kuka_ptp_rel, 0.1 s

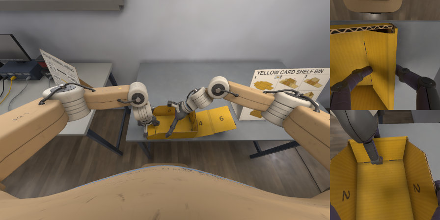R joints 60 21 -78 88 -55 -12 147, 382 -11 890, 5 57 -82, 100 -8 0, 126, tips 0 -100 127, 0 94 134. L joints 65 6 -92 83 -80 -36 77, 371 90 834, 20 2 -98, -5 100 1, 36, tips 0 22 146, 0 -31 146. Torso joints 578. Base. Head 0 57. Camera 88 -1 1434, 54 0 -84, 0 -100 0

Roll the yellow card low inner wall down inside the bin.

R: PTP_REL {A1 0.03, A2 0.01, A3 0.02, A4 0.06, A5 -0.04, A6 -0.02, A7 0.06}
L: PTP_REL {A1 0.82, A2 -2.63, A3 -2.13, A4 -2.94, A5 -0.65, A6 1.13, A7 1.23}
L: GRIP(32.6)
